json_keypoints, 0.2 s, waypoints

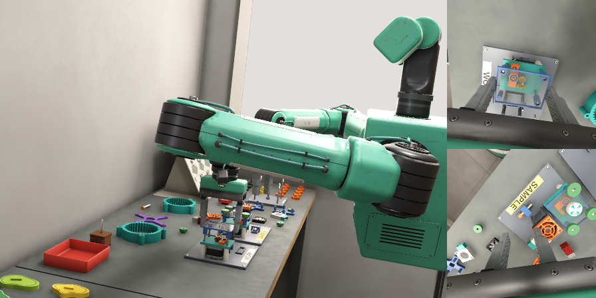R 418 -316 128, 0 0 -100, 59 81 0, 36. L 467 -33 87, 0 0 -100, 100 0 0, 75. Base. Camera 156 1282 493, 23 -96 -15, -96 -25 10
{"right": {"points": [417.9, -316.9, 248.2, 401.5, -339.1, 128.1, 434.7, -293.5, 128.4]}, "left": {"points": [467.1, -33.0, 207.2, 514.3, -32.9, 87.0, 418.9, -32.8, 87.4]}, "base": [0.0, 0.0, 0.000]}

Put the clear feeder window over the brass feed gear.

{"right": {"points": [418.7, -316.6, 247.8, 402.0, -338.8, 127.7, 435.4, -293.4, 127.9]}, "left": {"points": [467.0, -32.6, 188.7, 512.5, -33.5, 68.7, 421.5, -32.1, 68.7]}, "base": [0.1, 0.4, 0.000]}
